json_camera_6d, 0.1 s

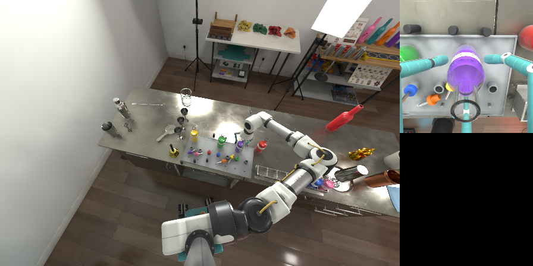R 304 89 1139, 0 50 87, 71 61 -35, 67, tips 0 -40 199, 35 20 199, -34 20 199. Base. Camera 1143, -1 -50 -87
{"arm": {"position": [0.304, 0.089, 1.139], "rotation": [0.707, -0.616, 0.349, 0.708, 0.611, -0.354], "gripper": 0.067, "thumb": [0.000, -0.040, 0.199], "index": [0.035, 0.020, 0.199], "middle": [-0.034, 0.020, 0.199]}, "base": [0.000, 0.000, 0.000]}

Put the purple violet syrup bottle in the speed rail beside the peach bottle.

{"arm": {"position": [0.304, 0.089, 1.139], "rotation": [0.707, -0.615, 0.349, 0.707, 0.612, -0.355], "gripper": 0.061, "thumb": [0.000, -0.035, 0.199], "index": [0.030, 0.018, 0.199], "middle": [-0.030, 0.017, 0.199]}, "base": [0.000, 0.000, 0.000]}
